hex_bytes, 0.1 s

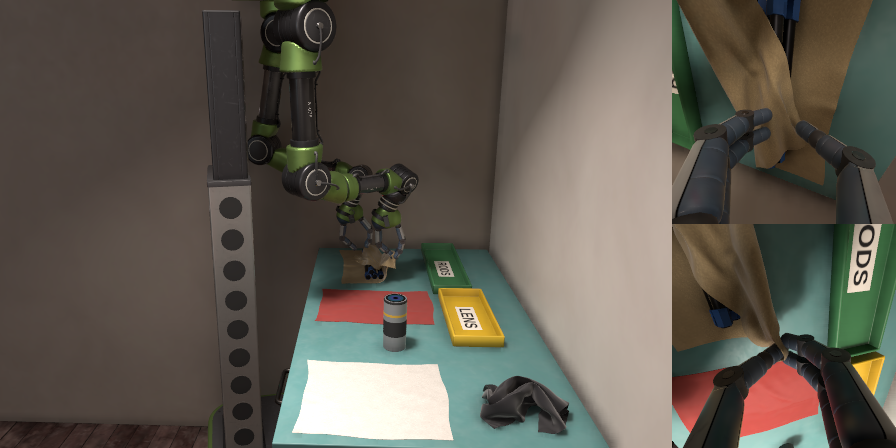R 176 591 1673, 22 97 0, 97 -22 -6, 0, tips 0 -7 146, 12 5 147, -12 4 148. L 78 617 1833, 30 95 -1, -95 30 2, 26, tips 0 21 144, 12 -21 146, -12 -22 146. Base. Camera 1491, 0 28 96, 100 1 0

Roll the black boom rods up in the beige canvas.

800800800800800800FFF8008008008008008008008008007FC83280C7AC7FE7F9C2C800800800800800800800800800800800800
